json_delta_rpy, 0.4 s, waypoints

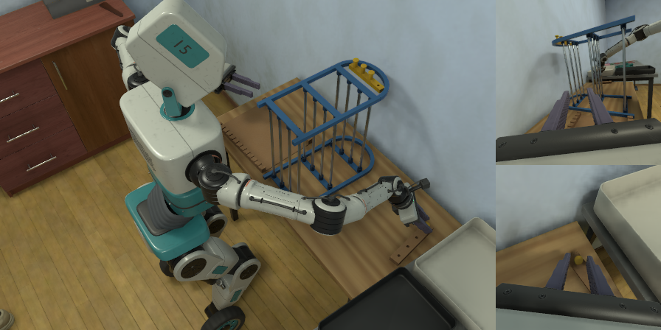R 623 -541 768, 47 -33 -82, -57 -82 0, 36. L 438 197 924, 43 -90 0, -90 -43 0, 40. Base. Camera -246 -1008 2189, 29 56 -78, 84 -54 -8

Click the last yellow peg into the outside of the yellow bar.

{"right": {"position": {"x": -0.1, "y": -0.1, "z": 0.7}, "grip": 0.00}, "left": {"position": {"x": -0.3, "y": 0.0, "z": 0.1}}, "base": {"forward": 0.0, "left": 0.1, "turn_left": 0.0}}
